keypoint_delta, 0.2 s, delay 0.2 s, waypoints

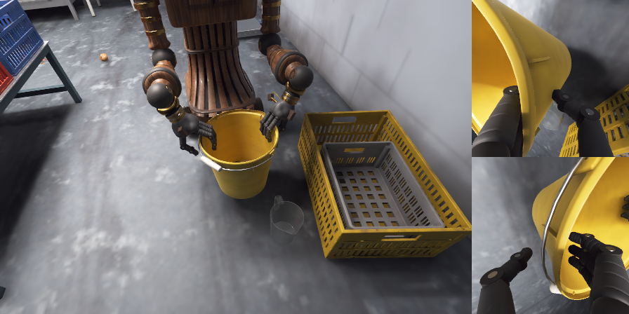R -143 601 596, 44 89 -7, 89 -43 13, 59, tips 0 -39 145, 23 38 146, 0 37 147, -23 38 147. L 100 618 668, -42 88 -21, 80 47 37, 0, tips 0 11 145, 23 -8 147, 0 -6 147, -23 -9 147. Camera 915, -3 74 67, 100 5 0

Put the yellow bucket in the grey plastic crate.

R486422503497503500505499501t500500500i500500500m500500500r500500500 L500499500502501500495496497t500479489i500513494m500511495r500514494
